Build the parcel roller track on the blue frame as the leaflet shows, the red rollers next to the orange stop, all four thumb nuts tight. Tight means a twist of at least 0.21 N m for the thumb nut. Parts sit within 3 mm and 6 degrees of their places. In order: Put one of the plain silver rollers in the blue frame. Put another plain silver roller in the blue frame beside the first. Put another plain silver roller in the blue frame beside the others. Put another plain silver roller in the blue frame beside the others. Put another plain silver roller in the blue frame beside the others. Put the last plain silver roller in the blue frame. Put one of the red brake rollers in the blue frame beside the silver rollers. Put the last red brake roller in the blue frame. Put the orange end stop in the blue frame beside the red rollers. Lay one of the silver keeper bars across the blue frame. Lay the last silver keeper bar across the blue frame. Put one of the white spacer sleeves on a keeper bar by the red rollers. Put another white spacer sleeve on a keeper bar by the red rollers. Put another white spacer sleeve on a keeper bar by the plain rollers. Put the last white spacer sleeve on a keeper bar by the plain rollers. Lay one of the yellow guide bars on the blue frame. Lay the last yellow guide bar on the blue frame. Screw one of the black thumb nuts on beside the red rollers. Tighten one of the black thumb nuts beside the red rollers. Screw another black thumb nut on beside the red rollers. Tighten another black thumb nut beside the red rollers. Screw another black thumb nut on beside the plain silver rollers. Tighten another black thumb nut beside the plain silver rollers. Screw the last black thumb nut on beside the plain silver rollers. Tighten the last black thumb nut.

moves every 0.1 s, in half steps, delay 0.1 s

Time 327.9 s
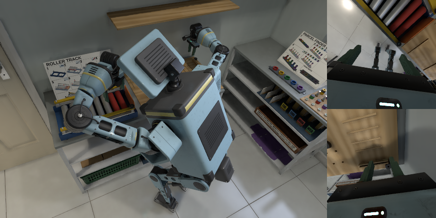C549 R579755630499600500448500585044e610707560 L450706451500600501555499584110e429670380

R549526542501488498500
R531524528500490500500
R517520515
R506514505501498498500
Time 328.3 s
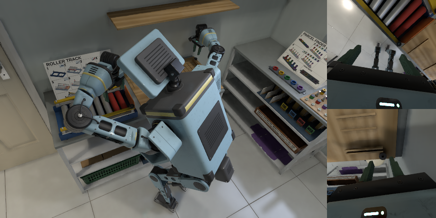C549 R589760638499600500441499581044e605709562 L450706451500600501555499584110e429670380

R501508503501498498500
hold
hold
hold
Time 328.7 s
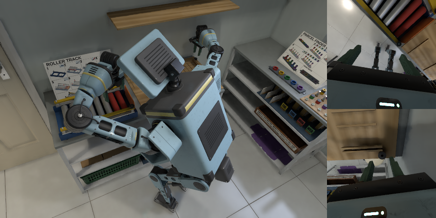C549 R589761638499600500440500580044e604709562 L450706451500600501555500584110e428670380

R501522503
R502546505
R502560505
R501556503
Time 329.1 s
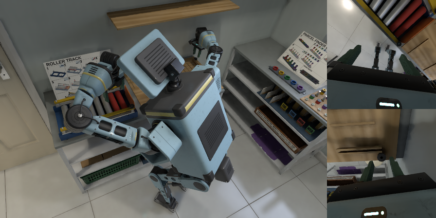C549 R590769639499600500440500580044e603711563 L450706451500600501555500584110e428670380

R500540500
R500520500
R500508500
hold
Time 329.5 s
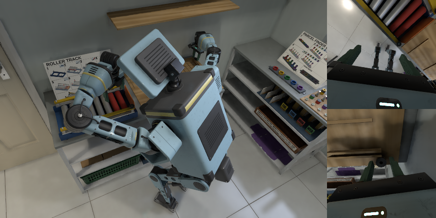C549 R590775639499600500440500580044e602713563 L450706451500600501555499584110e428670380

hold
hold
R500498500500500500474
hold
R500500500
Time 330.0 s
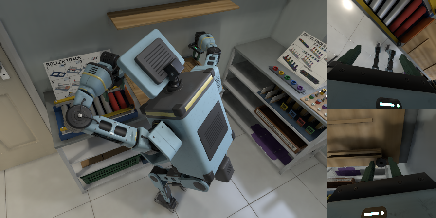C549 R590775639499600500440500580028e602713563 L450706451500600501555500584110e428670380

hold
R500492500
R500474500
R495460491500494500500
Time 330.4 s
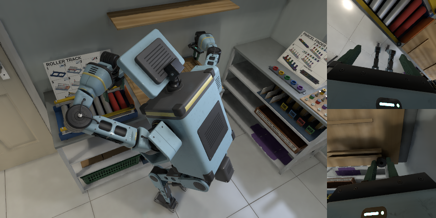C549 R589772639499600500440500580028e602712563 L450706451500600500554500584110e428670380

R486458473500484500500
R476468453500466500500
R466480432499448502500
R463492422499438502500
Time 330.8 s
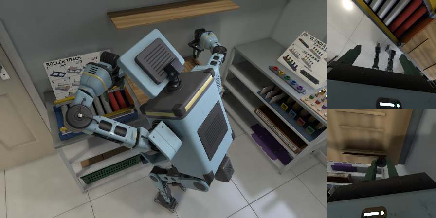C549 R584766627499600501419499559028e614707558 L450706451500600500555500584110e429670380

R461498421497434501500
R462500423497434501500
R463500426498438499500
R467500435499448502500e525490481
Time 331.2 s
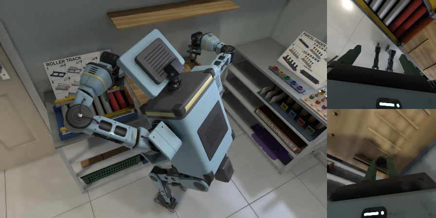C549 R577765613500600501402500522028e623701551 L450706451500600500555500584110e428670380

R473500447499460502500e519494485
R479500461499474502500e511500492
R486502473498484499500e508500493
R492500485500490500500e504500497
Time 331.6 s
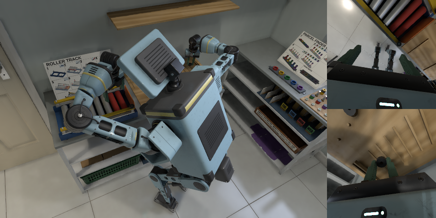C549 R572766604499600500400499499028e626700549 L450706451500600500555500584110e428670380

R495500491e500498500
hold
hold
hold
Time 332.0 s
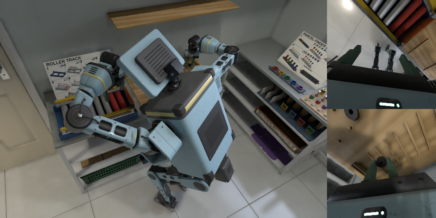C549 R572765603499600500400499498028e626700549 L450706451500600501555500584110e428670380

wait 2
B501503503
B503508508
B506513513
B509518518
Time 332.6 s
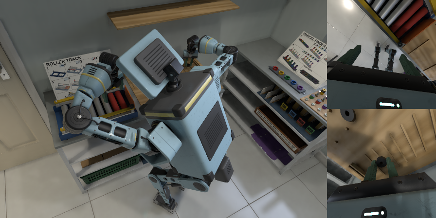C549 R564765601499600500400499495028e621700548 L446706446500600500552500585110e427670375

B511523523
B513527528
B515530531
B516533534
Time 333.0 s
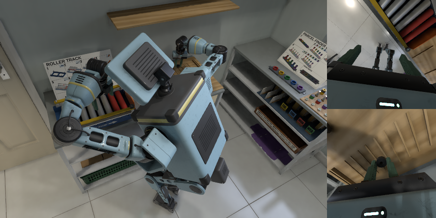C549 R537765594499600500401499487028e600700547 L433706430500600501545500589110e420670359

B516536536
B517537537
B518538538
B517537538
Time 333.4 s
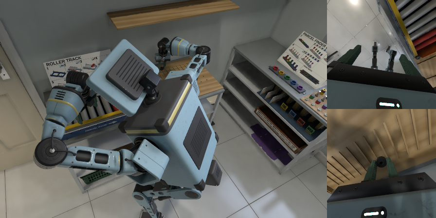C549 R507765583499600500403499477028e571700541 L420706409500600501536499593110e413670335

B517536538
R503500499 B516535536
B515533533
B514529529
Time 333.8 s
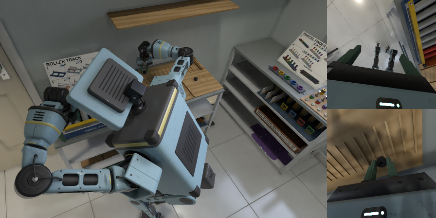C549 R472765566499600500406500466028e545700533 L406706383500600501524499597110e410670311

B512525526
B510521522
B508516517
B506511512
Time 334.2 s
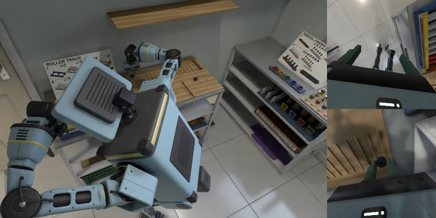C549 R456765556499600500408500460028e528700527 L401706369500600501518499598110e408670296

B503506506
hold
hold
hold
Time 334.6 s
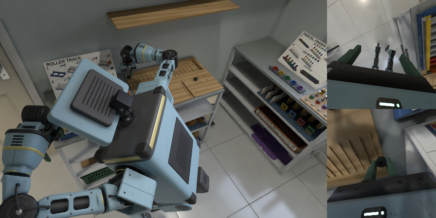C549 R454765555499600500409499459028e526700526 L401706368500600501518499598110e408670294

hold
hold
hold
hold
R499476493500498500500
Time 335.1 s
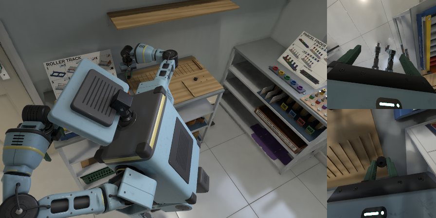C549 R454765555499600500409499459028e526700526 L401706368500600501518500598110e408670294

R495452482
R492436458500496500500
R487432436500494500500
R478440418498492499500
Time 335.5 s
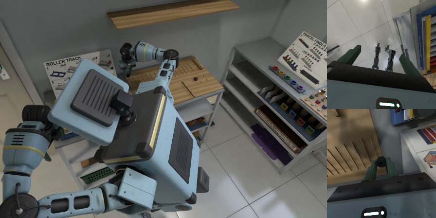C549 R453755549499600501410499457028e528698525 L401706368500600500518500598110e408670294

R469450409498492499500
R455462409498490499500
R444470415498490499500
R428478425498490499500
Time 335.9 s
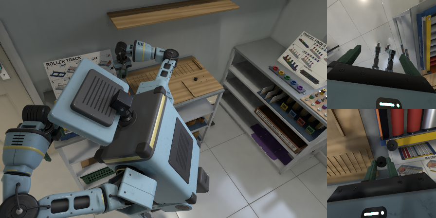C549 R446745530499600500413499451028e521700527 L401706368500600500518500598110e408670294

R414484435500490500500
R405490444500490500500
R402494450500490500500e382534505
R403496453500490500500
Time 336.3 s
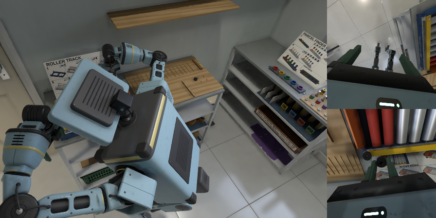C549 R427742516500600500417500445028e497709530 L401706368500600500518500598110e408670294

R401498452502488501500
R402502450500488500500
R401502452499490502500e400498473
R401500452499490502500e406476470
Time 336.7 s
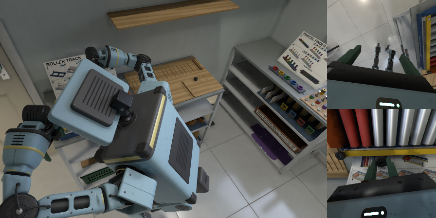C549 R403741504500600499422500438028e473712525 L401706368500600500518500598110e408670294

R403498453501490503500e411478463
R401500452501490503500e408474455
R401500452500490500500e410476447
R402500454500490500500
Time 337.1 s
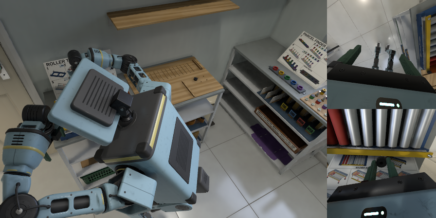C549 R385741495500600500426500433028e454707516 L401706368500600500518500598110e408670294

R401500452501490503500
R403502453501492503500
R407502457501494503500
R420502463499494502500
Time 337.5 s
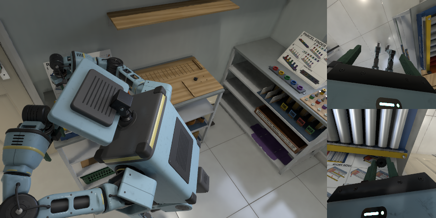C549 R362741484500600500431500427028e435704499 L401706368500600500518500598110e408670294

R436500471
R456500481501498503500
R472502489502498501500
R485500495
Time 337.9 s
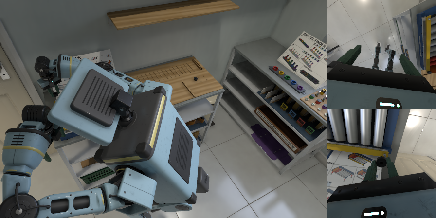C549 R352741479500600500433500426028e427702486 L401706368500600500518500598110e408670294

R491500496
hold
hold
hold
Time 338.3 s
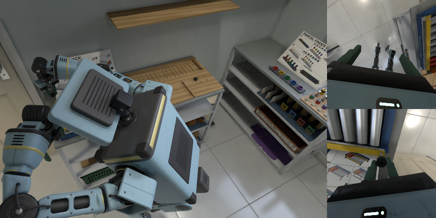C549 R351741478500600500433500426028e426701484 L401706368500600501518500598110e408670294

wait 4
R501500503
hold
hold
hold
R500516500
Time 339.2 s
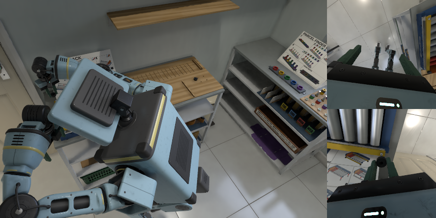C549 R351741478500600500433500426028e426701485 L401706368500600501518500598110e408670294

R503532499499500502500
R502534501
R502526501
R500520500
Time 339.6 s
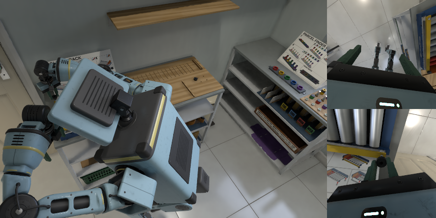C549 R351747478499600500433499426028e427705487 L401706368500600501518500598110e408670294

R500518500
R500516500
R502516501
R501516503
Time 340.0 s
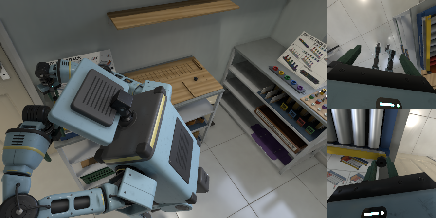C549 R351750478499600499433499426028e428706487 L401706368500600501518499598110e408670294

hold
R500502504
hold
hold
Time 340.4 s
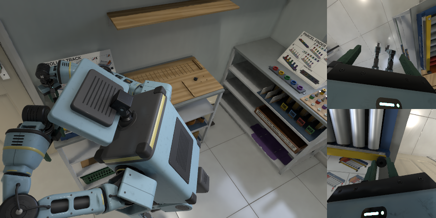C549 R351751478499600499433499426028e428707487 L401706368500600501518499598110e408670294

R500500500500500500500
hold
hold
hold
R500500500
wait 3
R501502503501544498507
R500502504501588498500
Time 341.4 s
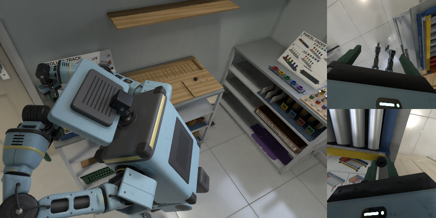C549 R351751478499600499425499434028e427707487 L401706368500600501518500598110e408670294

R500502504500606500500
R500502504500606500500
R500502504501606498500
R500502504501608498500
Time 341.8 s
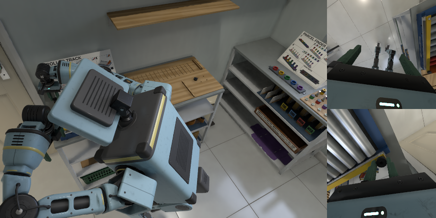C549 R351751478499600499401499516028e427707487 L401706368500600501518499598110e408670294

R500502504502608501500
R500502504502606501500
R500502504500608500500
R500502504500608500500
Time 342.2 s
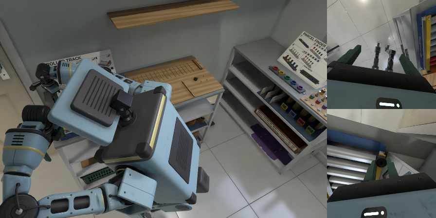C549 R351751478499600499442500581028e428708487 L401706368500600501518499598110e408670294

R500502504501608498500
R500502504501608498500
R500502504500608500500
R500502504500608500500
